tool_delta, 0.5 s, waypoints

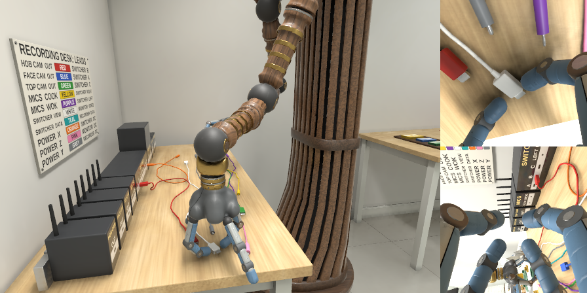R -63 260 1173, -77 15 -62, 53 69 -49, 38, tips 0 -29 179, 29 0 179, 0 28 179, -28 0 179. L -24 429 589, 0 100 0, 83 0 56, 31, tips 0 26 163, 146 0 158, 0 -25 163, -146 0 157. Base. Camera 436, -1 25 97, 100 3 0

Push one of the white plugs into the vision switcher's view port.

R500500500500500500501t500500500i500500500m500500500r500500499 L500500510500500500494t500495500i501500500m499504500r499500499 B500500500
